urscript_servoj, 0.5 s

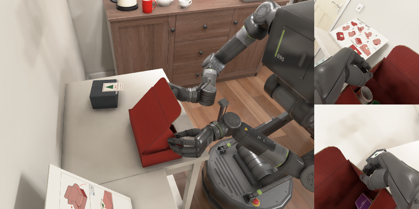R joints 33 21 -58 103 -55 -74 156, 573 -94 887, 93 35 -13, 37 -90 22, 0, tips 22 41 122, 22 55 124, 6 53 126, -12 47 119, -28 52 109. L joints 25 19 -45 106 -58 -65 152, 572 121 892, 93 -34 -11, -36 -91 -22, 0, tips 17 -37 123, 21 -51 126, 4 -49 125, -12 -46 120, -27 -49 109. Torso joints 235. Base. Camera 735 519 1444, -20 -71 -68, -96 27 0
servoj([0.5757, 0.3672, -1.0046, 1.8015, -0.9533, -1.2995, 2.7177]) # right
rq_move(255) # right
set_thumb([0.022, 0.041, 0.122]) # right
set_index([0.022, 0.055, 0.124]) # right
set_middle([0.006, 0.053, 0.126]) # right
set_ring([-0.012, 0.047, 0.119]) # right
set_little([-0.028, 0.052, 0.109]) # right
servoj([0.4277, 0.3380, -0.7936, 1.8455, -1.0194, -1.1408, 2.6449]) # left
rq_move(255) # left
set_thumb([0.017, -0.037, 0.123]) # left
set_index([0.021, -0.051, 0.126]) # left
set_middle([0.004, -0.049, 0.125]) # left
set_ring([-0.012, -0.046, 0.120]) # left
set_little([-0.027, -0.049, 0.109]) # left
set_torso([0.235])
set_base([0.000, 0.000, 0.0000])

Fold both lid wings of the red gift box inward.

servoj([0.5789, 0.3678, -1.0059, 1.7994, -0.9429, -1.2882, 2.7162]) # right
set_thumb([0.017, 0.069, 0.107]) # right
set_index([0.020, 0.042, 0.118]) # right
set_middle([0.005, 0.037, 0.117]) # right
servoj([0.4283, 0.3445, -0.7958, 1.8408, -0.9986, -1.1307, 2.6330]) # left
set_thumb([0.017, -0.036, 0.123]) # left
set_index([0.021, -0.052, 0.126]) # left
set_middle([0.005, -0.051, 0.124]) # left
set_ring([-0.012, -0.048, 0.120]) # left
set_little([-0.027, -0.051, 0.109]) # left
set_base([0.000, 0.000, 0.0004])
